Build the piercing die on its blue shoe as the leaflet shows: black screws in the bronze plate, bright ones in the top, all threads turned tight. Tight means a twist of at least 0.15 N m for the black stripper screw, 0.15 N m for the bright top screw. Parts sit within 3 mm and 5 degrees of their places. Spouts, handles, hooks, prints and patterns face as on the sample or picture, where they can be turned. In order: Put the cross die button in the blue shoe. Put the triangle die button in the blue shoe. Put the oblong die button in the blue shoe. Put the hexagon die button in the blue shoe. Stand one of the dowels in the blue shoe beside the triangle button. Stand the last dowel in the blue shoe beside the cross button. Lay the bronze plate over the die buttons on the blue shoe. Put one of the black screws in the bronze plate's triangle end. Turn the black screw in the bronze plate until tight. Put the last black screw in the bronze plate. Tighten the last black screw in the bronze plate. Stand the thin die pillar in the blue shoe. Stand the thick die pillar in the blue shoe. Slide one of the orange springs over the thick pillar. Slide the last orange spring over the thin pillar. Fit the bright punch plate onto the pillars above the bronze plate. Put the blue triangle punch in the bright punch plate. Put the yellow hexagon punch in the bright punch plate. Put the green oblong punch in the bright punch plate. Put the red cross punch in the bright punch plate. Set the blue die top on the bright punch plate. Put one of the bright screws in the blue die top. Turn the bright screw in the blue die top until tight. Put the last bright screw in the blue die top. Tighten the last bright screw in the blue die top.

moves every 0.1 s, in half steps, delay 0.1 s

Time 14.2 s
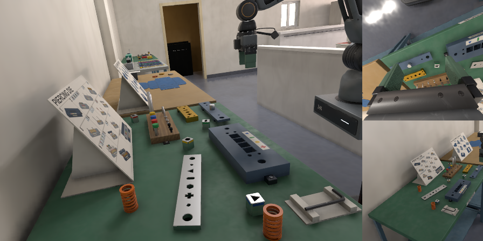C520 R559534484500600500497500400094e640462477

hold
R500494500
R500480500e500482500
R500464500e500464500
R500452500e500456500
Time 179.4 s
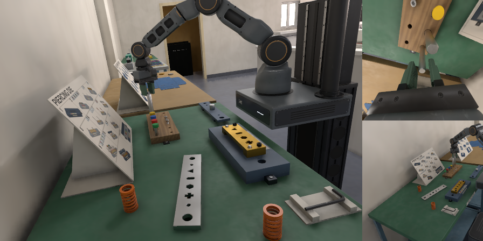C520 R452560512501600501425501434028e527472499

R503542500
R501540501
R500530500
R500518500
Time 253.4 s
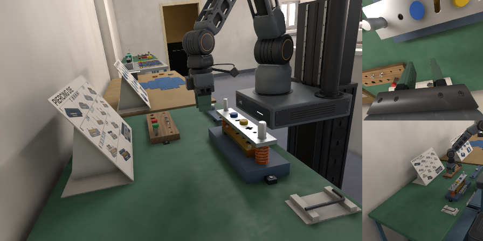C520 R503556429500600500513500401034e555453468

R390516565500510500500
R389520564500510500500
R389526564501508501500
R402536557501506501500
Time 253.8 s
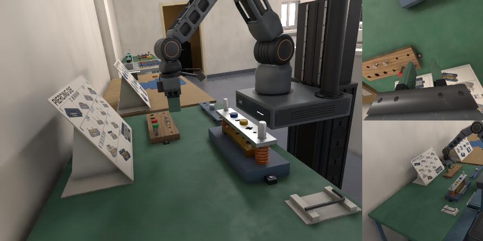C520 R483558441500600500506500400034e545459470

R422546546
R450548529
R476540512
R494526503
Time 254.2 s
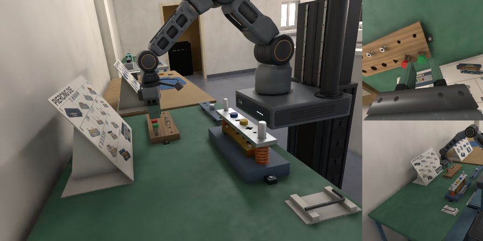C520 R466567451500600500504500400034e532468472

R500512500
hold
hold
R501506499
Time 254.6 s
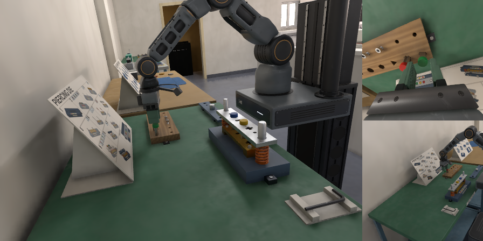C520 R465570452500600501504501400034e530470471

R500512500500502500500
R500520500
R500524500
R500520500
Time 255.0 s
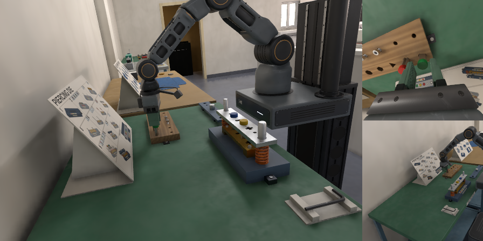C520 R465574451500600501503501400034e529471471

R500512500
R500506500
hold
hold
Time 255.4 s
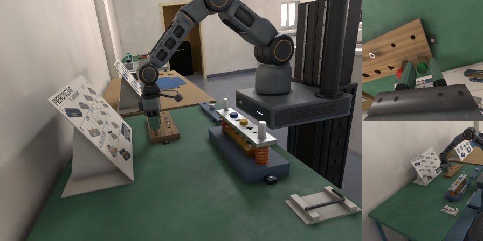C520 R465576451500600501503501400034e528473471

R500500500500500500466
hold
hold
hold
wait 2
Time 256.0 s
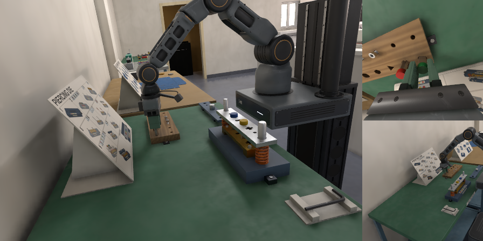C520 R465576451500600501503501400023e528473470

hold
hold
R500484500
R500468500
R506448497
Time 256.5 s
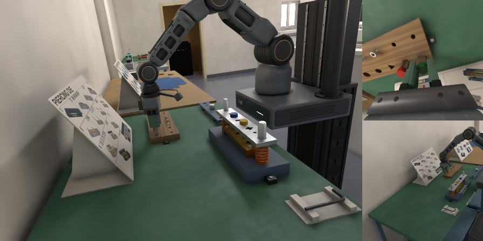C520 R465574451500600501503501400023e528472471

R516434493500502500500
R544428479500510500500
R572430465500522500500
R590440457500540500500
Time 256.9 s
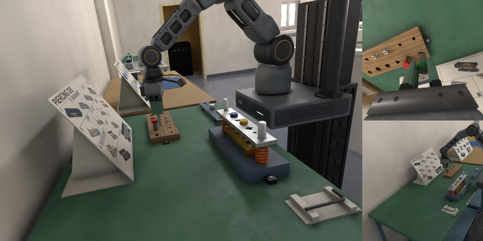C520 R471560448499600500497500400023e536465472

R595452454500554500500
R595462454499562499500
R597466453499566499500
R597470453500566497500
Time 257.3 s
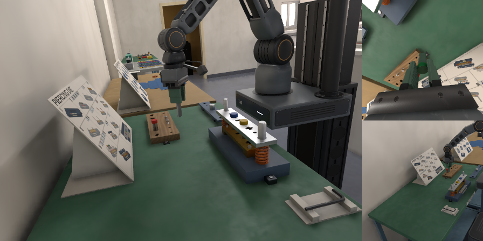C520 R492550439499600500458500409023e552454471

R599474453501568499500
R599478453500568500500
R601482452499564499500
R602488450499554499500
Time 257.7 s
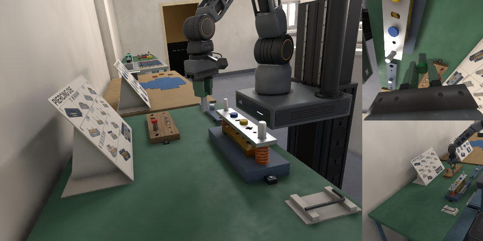C520 R513545429499600501420500440023e566448473

R601494452500542500500
R582510461500524500500
R560526472499510499500
R531530483
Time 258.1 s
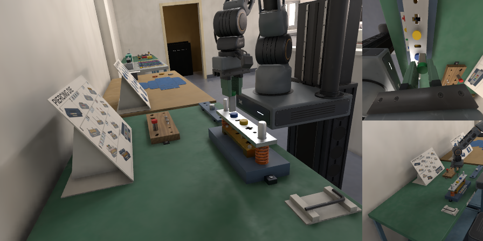C520 R532545419499600501407499462023e574446474

R513528493
hold
R500504500
R500500500
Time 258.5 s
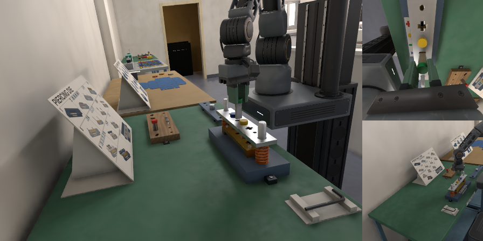C520 R535550418500600500407500463023e574447471

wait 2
R500500500
R500502500501502501500
R500506500
R500508500
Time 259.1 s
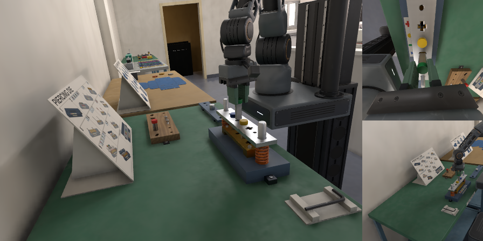C520 R535551418499600501407499464023e573447471

R500510500
R500510500
R500510500
R500510500
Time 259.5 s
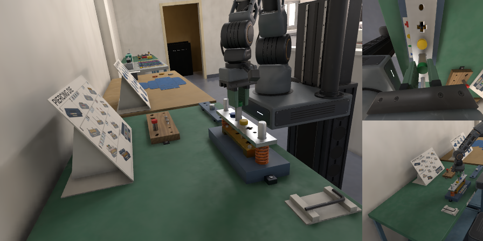C520 R535553418499600501407499464023e573448470

R500510500
R500510500
R500510500
R500510500
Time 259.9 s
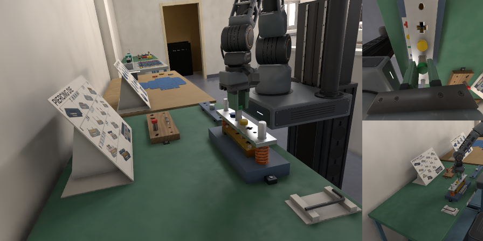C520 R535555418499600501407499464023e572448468

R500510500
R500510500
R500510500
R500510500
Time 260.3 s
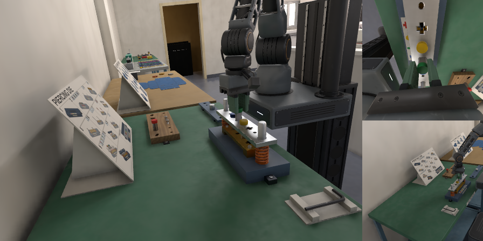C520 R535558418499600501407499464023e570449467

R500510500
R500510500
R500510500
R500510500
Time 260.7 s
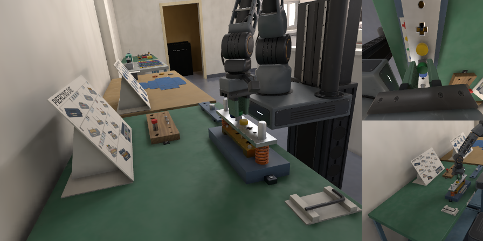C520 R535560418499600501407499464023e570449465

R500510500
R500510500
R500510500
R500510500
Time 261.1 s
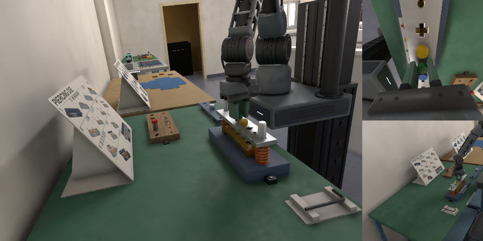C520 R535563418499600501407500464023e569450464

R500510500
R500508500
R500506500
hold
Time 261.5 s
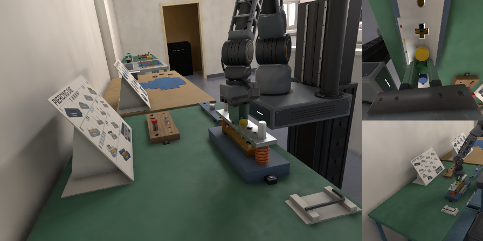C520 R535564418499600501407500464023e568451463

hold
R500500500
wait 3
R500500500500500500510
R500500500500500500508
hold
hold
R500494500
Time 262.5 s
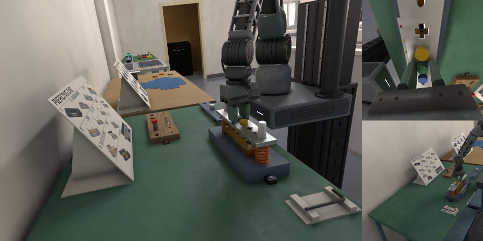C520 R535564418499600501407499464033e568451463

R500482500
R493470504500500500503
R479462515
R457464528
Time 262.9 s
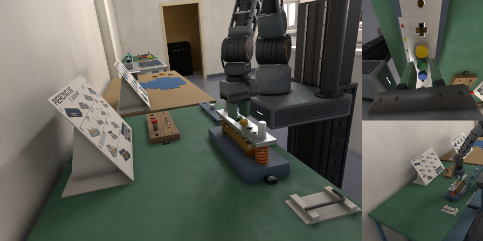C520 R534561418499600501407499464031e569450465

R429474545500498500500
R409486556
R402496563500496500500
R400502564500496500500
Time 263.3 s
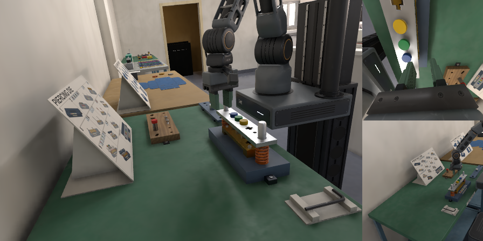C520 R521555427499600501407500463034e567449470

R402506563500496500500
R400508561500496500500
R400510561501496501500
R402514563501496501500
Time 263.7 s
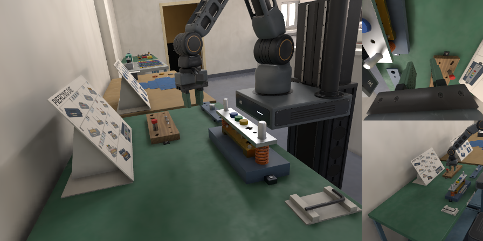C520 R497556442500600500408500460034e553453472

R400516564500496500500
R402520563500496500500
R403526561
R413534554
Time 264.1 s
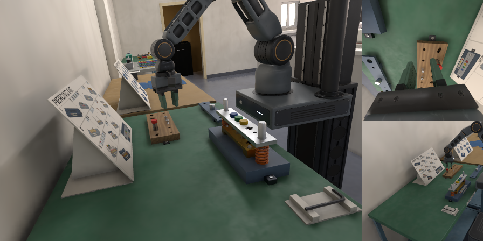C520 R478559454501600500410501457034e542459475

R433542540
R456546526
R479538513
R494526503
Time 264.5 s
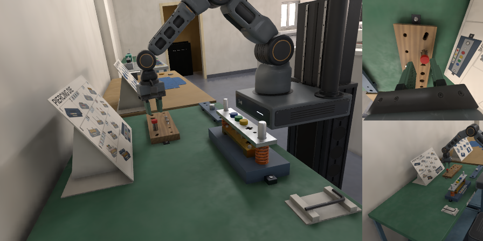C520 R463567463501600500410501457034e531468477

R500512500
hold
hold
R500506500500498500500
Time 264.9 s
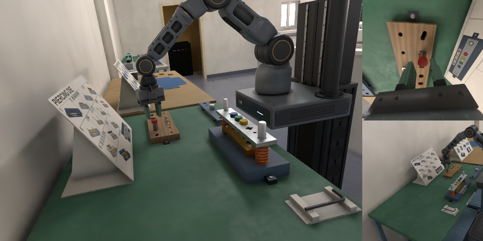C520 R462571464500600501410500457034e529470477

R500512497500496500500
R500520497
R500524500500498500500
R500520500
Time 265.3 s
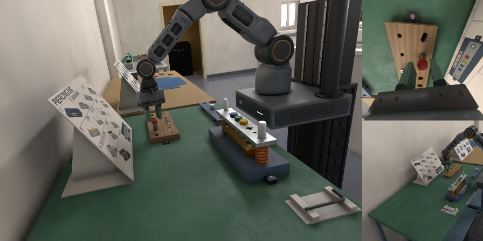C520 R462574463500600501411500455034e528471477

R500512500
hold
hold
R500500500500500500466
hold
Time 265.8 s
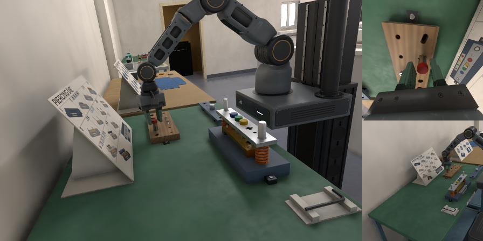C520 R462576463500600501411500455034e527473476

hold
hold
hold
hold
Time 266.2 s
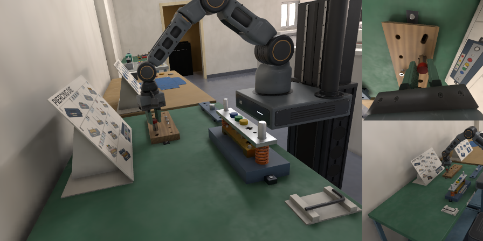C520 R462576463500600501411500455023e527473476

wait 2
R500486500
R500468500
R506448497
R516434487
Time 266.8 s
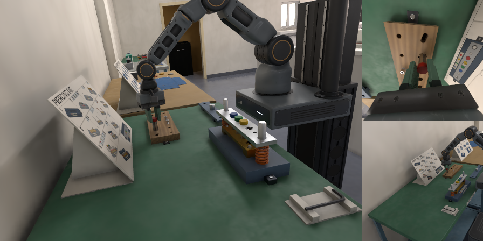C520 R463572463500600501411500455023e529470477

R541430465
R566436444501504499500
R581446432501510499500
R588456427500514500500
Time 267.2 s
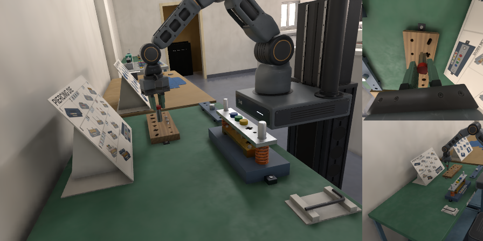C520 R471559456500600501410500456023e538462475

R591464425500518500500
R593468423500522500500
R593472423499522499500
R593474423499522499500
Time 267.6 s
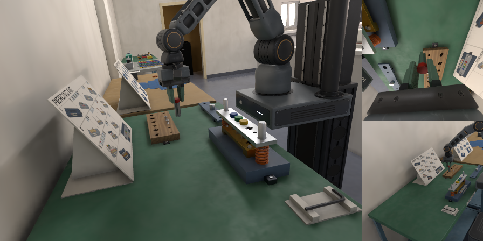C520 R490551440499600501405500468023e553453472

R594476422499522499500
R596480420500522500500
R596484420500522500500
R596486420499520499500
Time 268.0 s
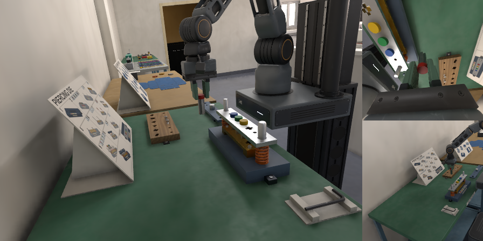C520 R513545422499600501401499486023e566449469

R596490420499516499500
R591498425499510499500
R576512434500506500500
R556526451
